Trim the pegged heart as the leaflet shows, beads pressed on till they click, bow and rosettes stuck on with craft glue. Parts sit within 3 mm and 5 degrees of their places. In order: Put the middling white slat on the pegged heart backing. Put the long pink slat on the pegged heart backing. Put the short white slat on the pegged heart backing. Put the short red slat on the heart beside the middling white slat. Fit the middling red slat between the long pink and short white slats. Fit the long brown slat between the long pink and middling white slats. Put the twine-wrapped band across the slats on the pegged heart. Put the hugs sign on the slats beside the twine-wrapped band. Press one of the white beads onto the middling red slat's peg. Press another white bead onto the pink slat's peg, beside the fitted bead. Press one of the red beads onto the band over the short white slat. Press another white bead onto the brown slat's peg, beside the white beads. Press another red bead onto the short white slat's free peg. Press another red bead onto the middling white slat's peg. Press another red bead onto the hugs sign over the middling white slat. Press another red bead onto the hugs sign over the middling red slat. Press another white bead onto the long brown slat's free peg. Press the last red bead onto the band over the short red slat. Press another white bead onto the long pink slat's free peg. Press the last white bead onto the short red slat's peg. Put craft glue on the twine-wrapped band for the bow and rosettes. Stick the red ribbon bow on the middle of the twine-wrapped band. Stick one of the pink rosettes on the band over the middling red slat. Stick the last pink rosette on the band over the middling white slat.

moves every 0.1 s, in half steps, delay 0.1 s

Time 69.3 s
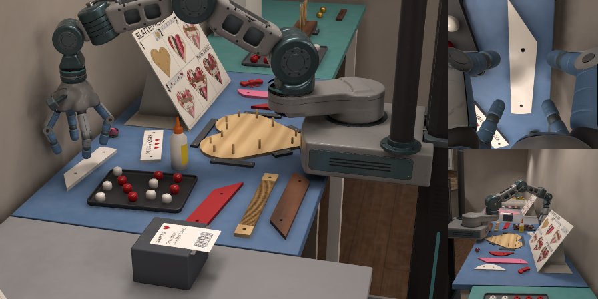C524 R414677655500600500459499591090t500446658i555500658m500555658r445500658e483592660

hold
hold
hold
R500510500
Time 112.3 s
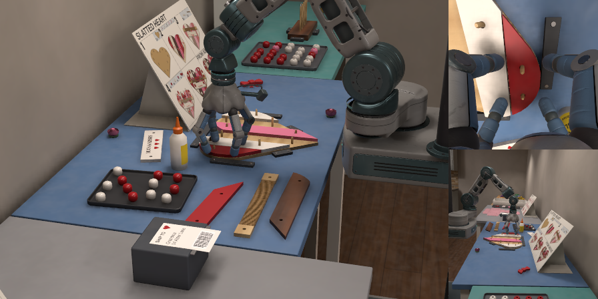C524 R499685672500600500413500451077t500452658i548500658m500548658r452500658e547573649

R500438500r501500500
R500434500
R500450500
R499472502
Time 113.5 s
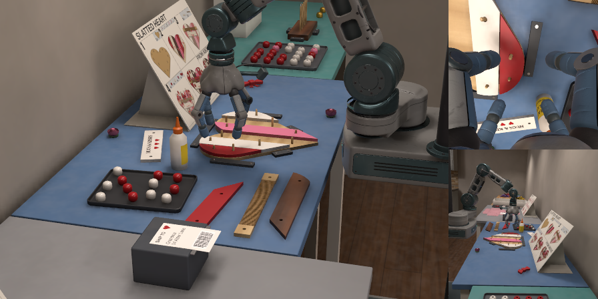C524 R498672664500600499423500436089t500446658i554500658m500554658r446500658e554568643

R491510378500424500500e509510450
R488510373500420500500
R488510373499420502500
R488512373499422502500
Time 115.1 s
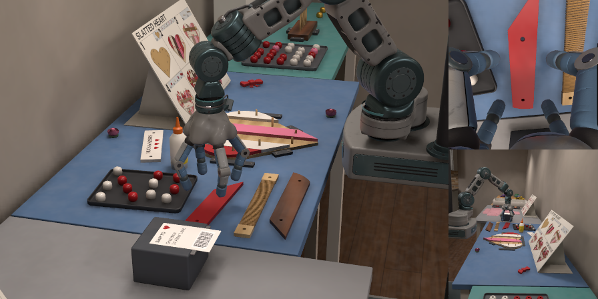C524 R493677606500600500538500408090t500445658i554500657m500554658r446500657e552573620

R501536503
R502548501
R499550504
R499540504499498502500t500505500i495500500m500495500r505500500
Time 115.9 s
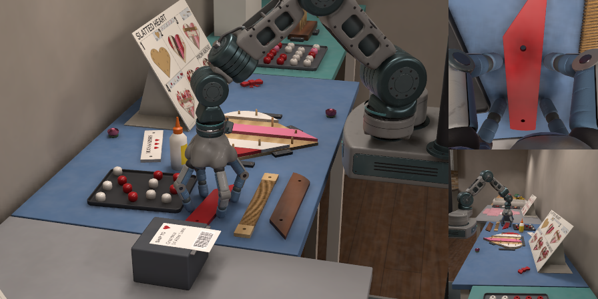C524 R493690606500600500539500408081t500450658i550500658m500550658r450500658e546578618

Ri501500500r499500500
Ri503500500m500503500r497500500
Ri502500500m500502500r498500500
Rt500505500i495500500m500495500r505500500
R502500501i495500500m500495500r505500500
Rt500505500m500495500
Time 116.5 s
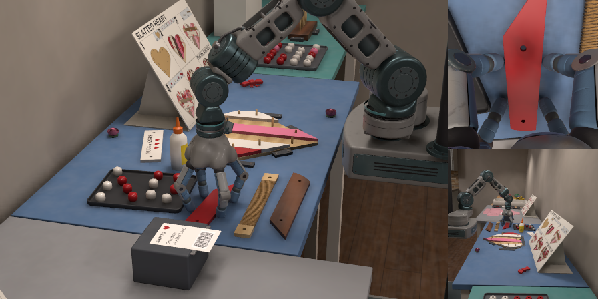C524 R493690606500600500539500408077t500452658i548500657m500548658r452500657e546578618

Rt500501500i499500500m500499500r500500501
Rt500511497i484500496m500484496r516500496
Rt500522493i468500489m500468489r532500489
Rt500529488i458500481m500457480r543500480
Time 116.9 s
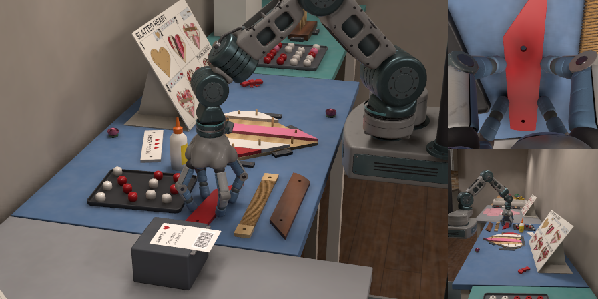C524 R493690606500600500539500408066t500457657i543500657m500542657r457500657e546578618

Rt500525491i463500484m500462483r537500483
Rt500524491i463500483m500463483r537500483
Rt500525490i462500482m500462482r538500482
Rm500462481
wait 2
R500494500
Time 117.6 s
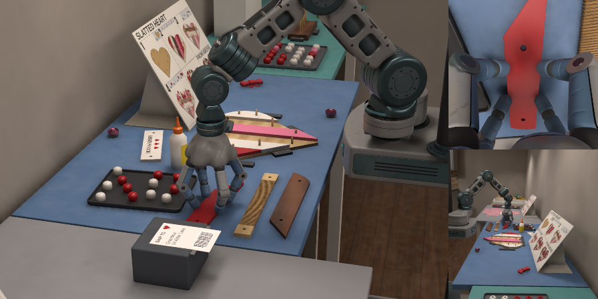C524 R493689606500600500539500408056t500462656i538500656m500538656r462500656e547578618

R500478504
R503452519500506500500
R509436542500516500500
R517452582500530500500
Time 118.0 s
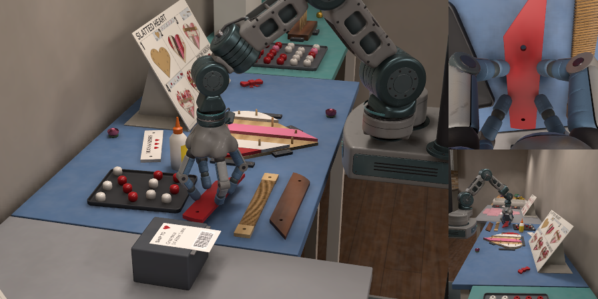C524 R494683609500600500536500407056t500462656i538500656m500538656r462500656e549576619

R527478616500542500500
R529490632500548500500e527482550
R530492635501550498500
R531492633501550498500
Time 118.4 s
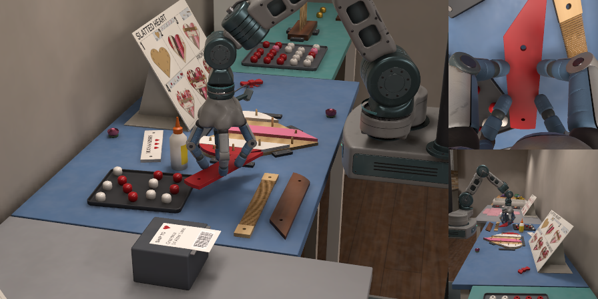C524 R499678632500600500506500400056t500462656i538500656m500538656r462500656e556570629

R530492635501550498500
R530492635500550500500
R531492633500550500500
R531494633501548498500
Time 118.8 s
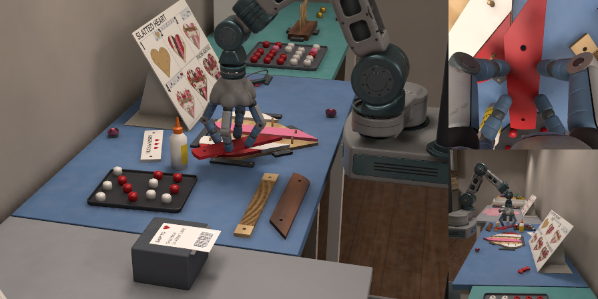C524 R505676660499600499470499405056t500462656i538500656m500538656r462500656e559567639

R530494635501548498500
R530494635501550498500
R530492635500550500500e489510560
R530492635500550500500
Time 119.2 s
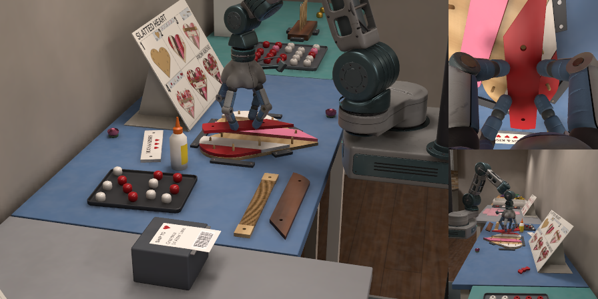C524 R512675688500600499438499421056t500462656i538500656m500538656r462500656e557566651

R530494630501548498500
R525502615501542498500
R521512592500534500500
R513520553502520501500
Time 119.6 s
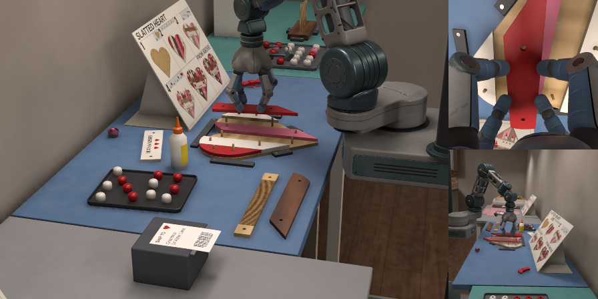C524 R518675714500600498416499445056t500462656i538500656m500538656r462500656e553569665

R505526519
R499518502
hold
R500500500
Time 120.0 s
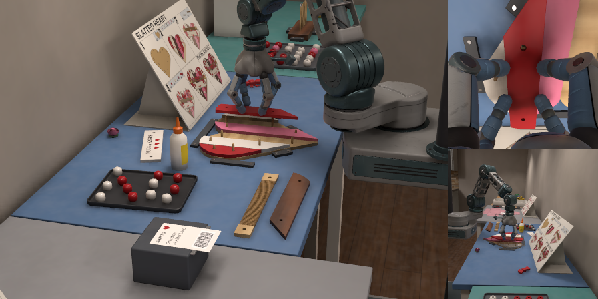C524 R519679719500600499413500451056t500462656i538500656m500538656r462500656e551571671

hold
hold
R500502500
R500506500
R498508499
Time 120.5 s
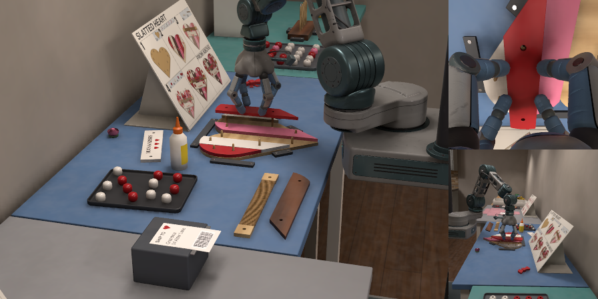C524 R519679719500600499413500450056t500462656i538500656m500538656r462500656e551571671

R498510499
R500512500
R500512500
R500512500
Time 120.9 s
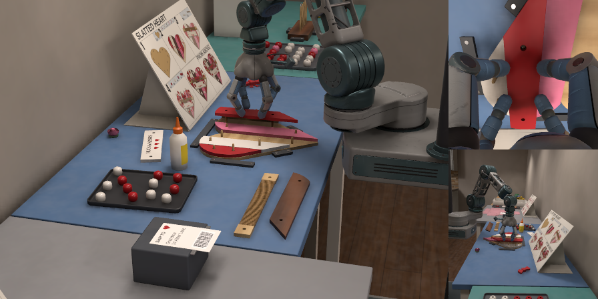C524 R519681718500600499413500450056t500462656i538500656m500538656r462500656e551572672

R500512500
R500512500
R500510500
R500510500
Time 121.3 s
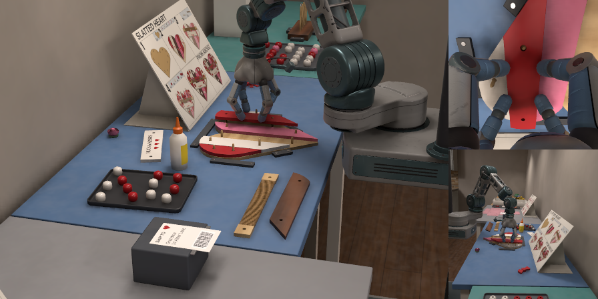C524 R519684719500600499413500450056t500462656i538500656m500538656r462500656e550572673

R501510498
R501510498e503512499
R500506500e503510497
Re500502500
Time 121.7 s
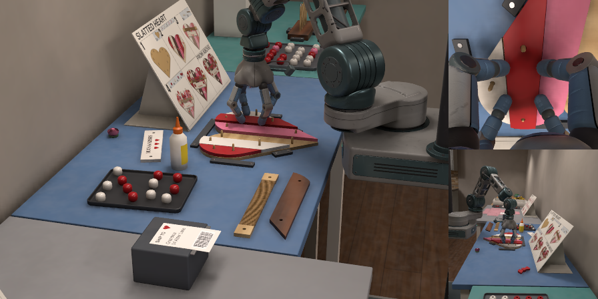C524 R519686718500600499413500450056t500462656i538500656m500538656r462500656e549574673

hold
hold
Rr538500481
Rt500521492i467500485m500467485r533500485
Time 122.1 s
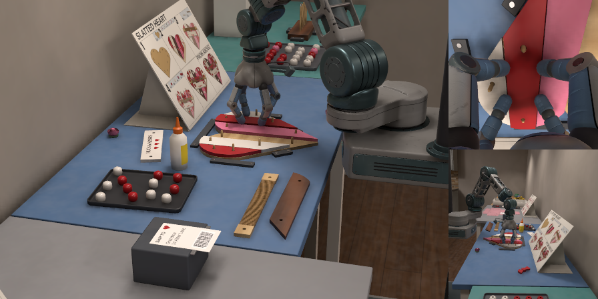C524 R519686718500600499413500450056t500462656i538500656m500538656r462500656e549574673

Rt500508498i485500495m500485495r516500495
Rt500493501i505500500m500505500r495500500
Rt500489501i511500501m500511501r489500501
Rt500487501i513500501m500514501r487500501
Rt500492501i510500501m500510501r490500501
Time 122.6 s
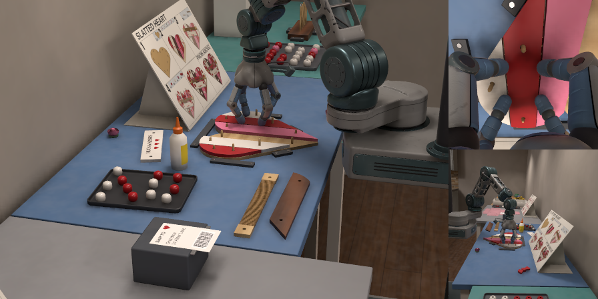C524 R519686718500600499413500450064t500458657i540500656m500540656r459500656e549574673

Rt500498501i504500501m500504501r496500501
hold
R500492500t500501500i498500500m500498500r502500500
R500480500t500505499i492500499m500492499r508500499
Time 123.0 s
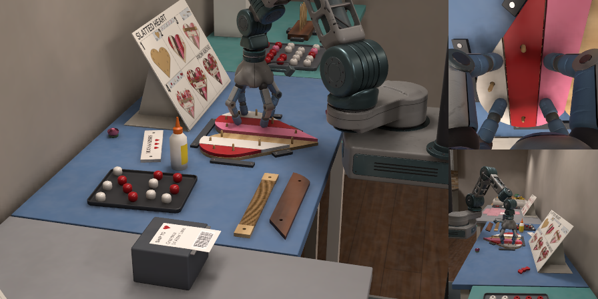C524 R519686718500600499413500450081t500450658i550500657m500550658r450500657e549574673

R500458500t500501500i499500500m500499500r501500500
R500438500t500499500i501500500m500501500r499500500
R500436500
R500450500
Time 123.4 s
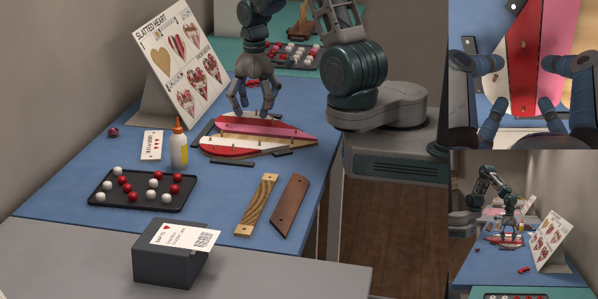C524 R519678718500600500413500450075t500452657i547500657m500547657r453500657e552571670

R500472500
Rm500501500
hold
hold
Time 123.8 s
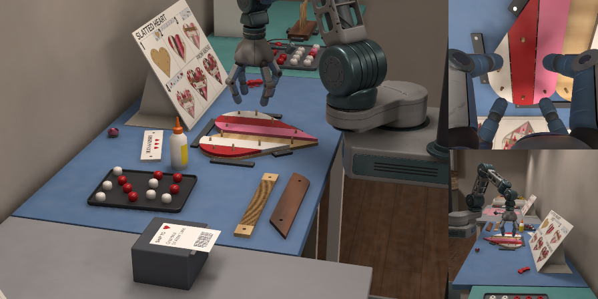C524 R519671718500600499413500450079t500451657i548500657m500549657r451500657e554569667

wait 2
R499500497500502500500
R494502493497504501500
R488504487496506500500
R483506483496510500500
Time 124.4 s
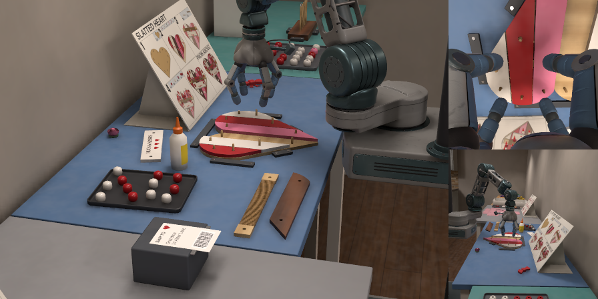C524 R518671717500600498412499452079t500451657i548500657m500549657r451500657e553569667

R481508477494514500500
R479508472492516499500e488498504
R474508468492518499500e486494509
R473510461490520498500e484494507
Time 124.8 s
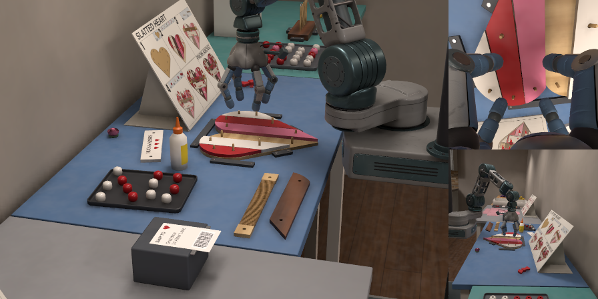C524 R514673712500600494408497461079t500451657i548500657m500549657r451500657e552569668

R472512457488524497500e486494507
R473510450486526497500e486496509
R474510447485528494500e482498512
R476510441484532491500e483498510
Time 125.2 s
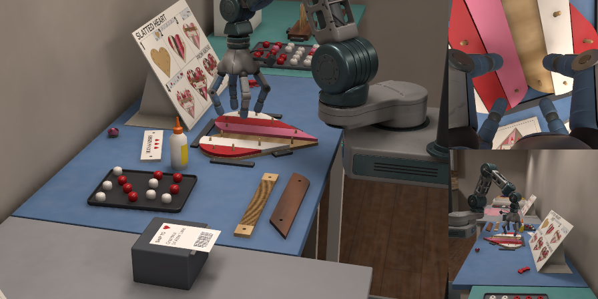C524 R508675702501599486402498479079t500451657i548500657m500549657r451500657e548568669

R480510438482534491500e484498513
R485508434483536489500e485496516
R491506432483536484500e484494517
R497504428482538480500e486496518
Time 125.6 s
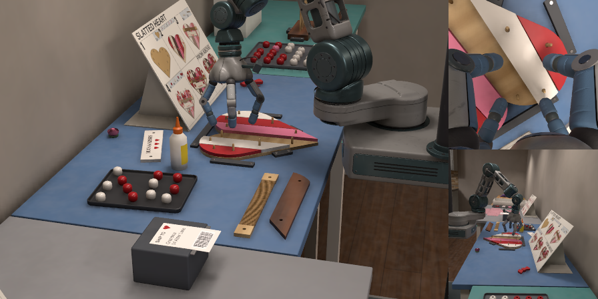C524 R504677688504597474400505504079t500451657i548500657m500549657r451500657e545567671

R504502426482540475500e486498520
R512498427483542472500e488496519
R521496431489542468500e491496518
R531498439496542462500e492496514
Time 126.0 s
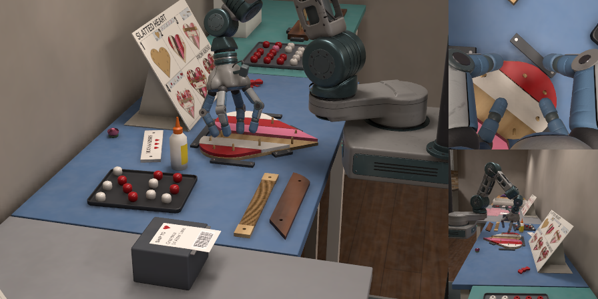C524 R505677673512592462408525531079t500451657i548500657m500549657r451500657e542567674

R537500457508540458500e492496510
R538504476522538457500e494494500
R535506494535536460500e497496492
R530504510546534467500e500496483
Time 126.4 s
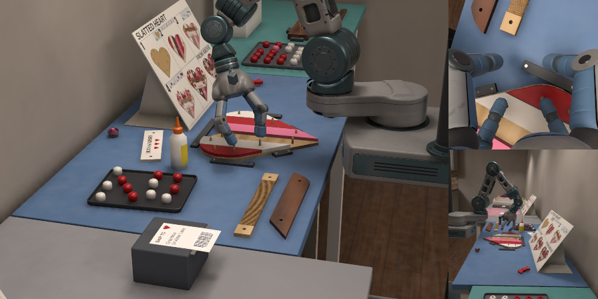C524 R513677665527590465431544558079t500451657i548500657m500549657r451500657e541565676

R524502520554532472500e504494480
R516494526559532481500e506496479
R507488525558530491500e512496481
R500484522550524498500e513496488
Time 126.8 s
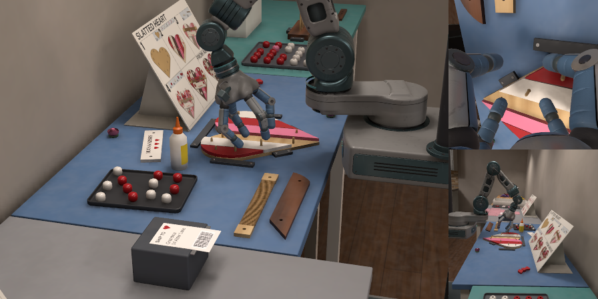C524 R518677670539592493456525586080t500451657i548500657m500549657r451500657e541565672

R493484517539514505500e514496497
R485486511526502510500e517498507
R482490501514490514500e519498518
R483494495503480514500e520498525
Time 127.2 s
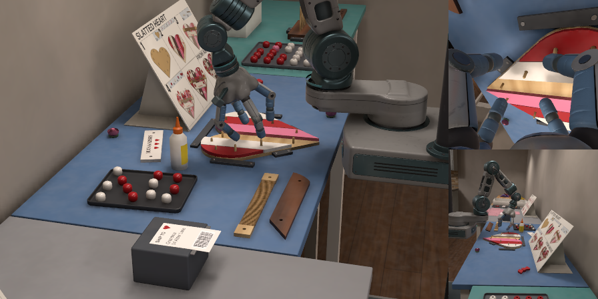C524 R516674674535593513462501593080t500451657i548500657m500549657r451500657e544564671

R482494491495474513500e520498530
R486494486491470512500e524498531
R492494482488468513500e526498532
R497494480487470510500e529498531
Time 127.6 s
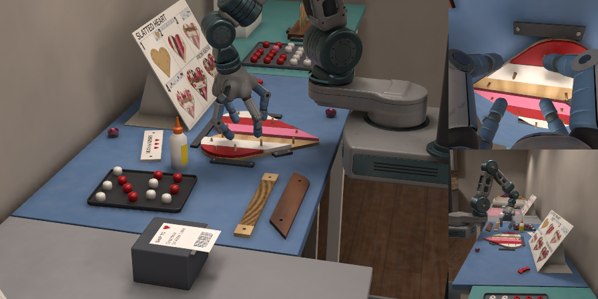C524 R512673671523596516445499584080t500451657i548500657m500549657r451500657e549563677

R501492477487472510500e527498530
R506492474489472511500e530498527
R510492476490474509500e528498526
R514492475491476507500e526500526
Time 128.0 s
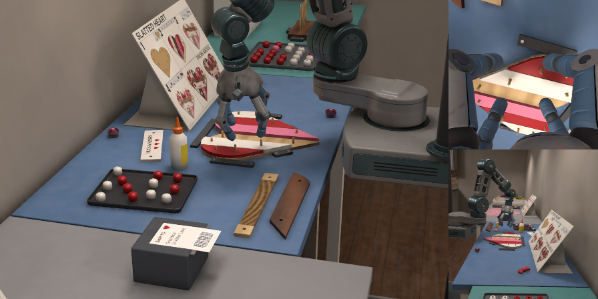C524 R513671666512598512429500571080t500451657i548500657m500549657r451500657e555563683

R514492475489476506500e527500524
R517492474489478506500e529498520
R519492475491480505500e525500519
R518492477493482506500
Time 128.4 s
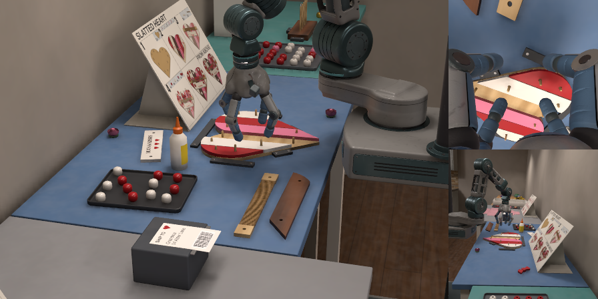C524 R516670661506600507418501558080t500451657i548500657m500549657r451500657e561563687

R519492480494484504500
R517492479492486503500
R516494483494488504500
R516494487495490502500
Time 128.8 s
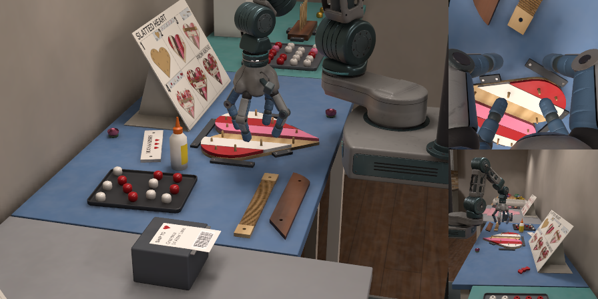C524 R519668656502600503412500548080t500451657i548500657m500549657r451500657e565562690

R513496488496492500500
R509496488497494501500
R507498494497496501500e508504507
R503498497e506504507
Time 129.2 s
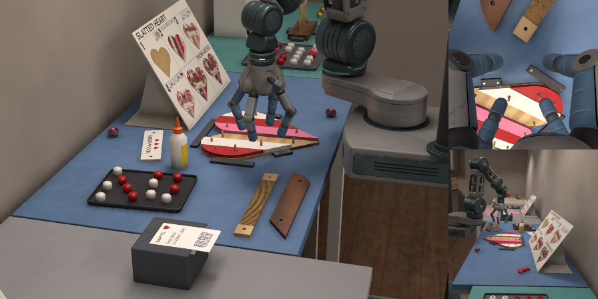C524 R522667654500600500410500543080t500451657i548500657m500549657r451500657e567562691

R502500501500498500500e502502501
Re498500499
hold
hold
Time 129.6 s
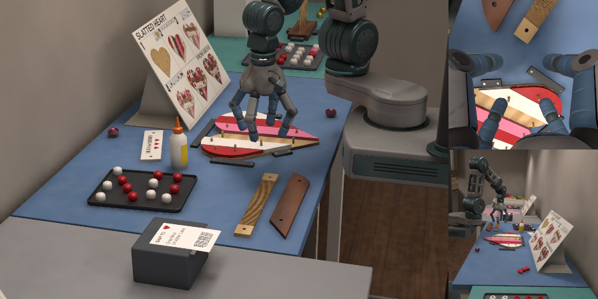C524 R522667653500600500409500542080t500451657i548500657m500549657r451500657e568562692

R501500498500502500500t500499500i502500500m500501500r498500500
R503502486500506500500t500495500i506500500m500505500r494500500
R510506470500514500500
R521512442500526500500
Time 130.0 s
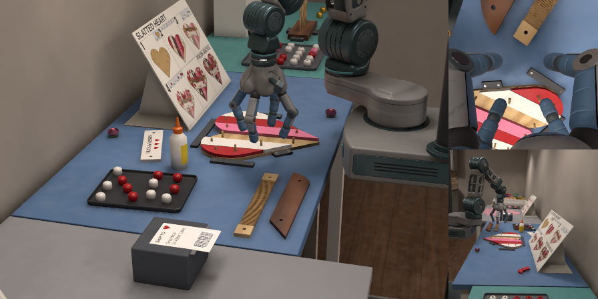C524 R523668652500600500411500545084t500448657i551500657m500551657r449500657e568562691

R532520414500538500500
R542524390500548500500
R545526378497554501500m500501500e474516425
R542524383497552501500e481520423
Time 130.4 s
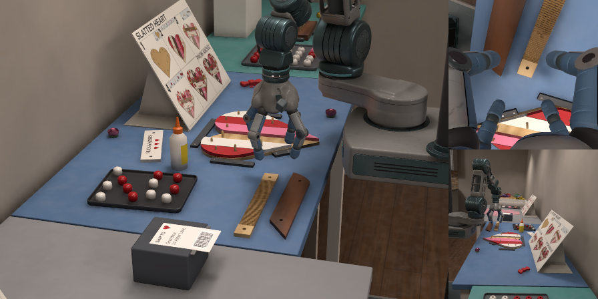C524 R529672633500600501427500569089t500446657i554500657m500554657r446500657e563563682

R539522402498546499500
R529516428498532499500
R516510455498520499500
R506504481497510501500
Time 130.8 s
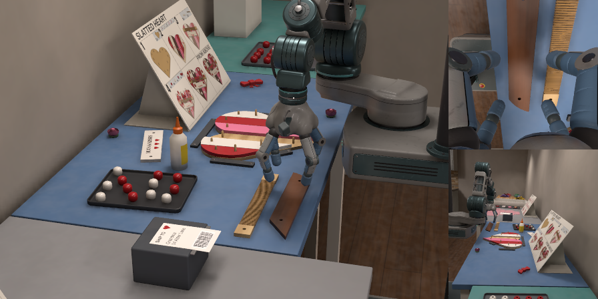C524 R536676614500600500450500587089t500446657i554500657m500554657r446500657e559567667

hold
R500500500
hold
hold
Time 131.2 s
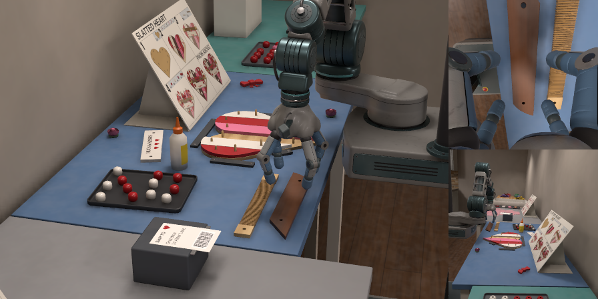C524 R537676612500600500453500588089t500446657i554500657m500554657r446500657e559567665

R500508500
R500518500
R501536503
R503548503
R503548503
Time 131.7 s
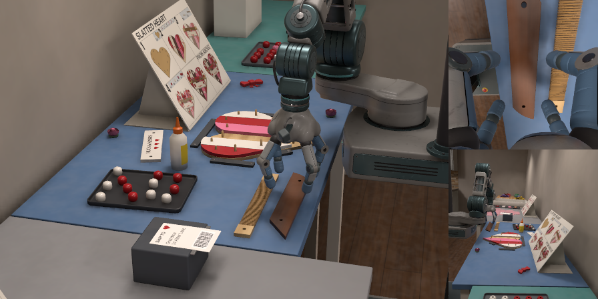C524 R537680612500600500453500588089t500446657i554500657m500554657r446500657e558569664

R501540503500500500500t500505500i495500500m500495500r505500500
R499530502
R500518500t500501500i499500500m500499500r501500500
R500508500t500506499i491500499m500490499r510500499
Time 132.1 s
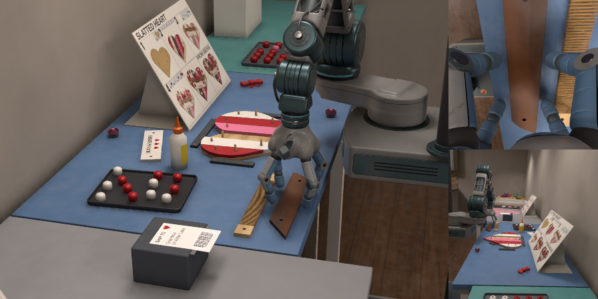C524 R537689613500600500453500588083t500449657i551500657m500552657r449500657e556571659

Rt500501500i499500500m500499500r501500500
Rt500506499i491500499m500491499r509500499
Rt500499501i502500501m500502501r498500501
hold
Rt500504501i501500501m500496501r499500501
